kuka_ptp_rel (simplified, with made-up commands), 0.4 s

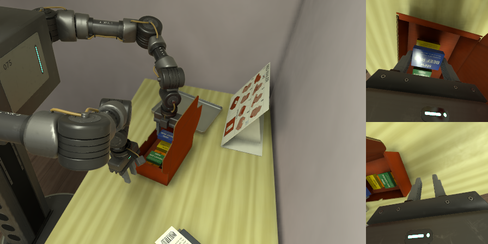R joints 95 11 -114 112 -66 -13 28, 465 -81 133, 16 4 -99, -31 -95 -9, 28. L joints 87 23 -110 86 -68 0 46, 550 197 87, -1 -1 -100, 95 -30 0, 69. Torso joints 781. Base. Camera 661 -691 917, -4 77 -64, 99 12 8

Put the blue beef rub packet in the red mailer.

R: PTP_REL {A1 -0.03, A2 0.27, A3 -0.03, A4 0.19, A5 0.10, A6 -0.13, A7 -0.11}
L: PTP_REL {A1 -4.39, A2 -2.02, A3 -1.24, A4 -5.03, A5 2.99, A6 -2.07, A7 -2.68}
L: GRIP(68.9)
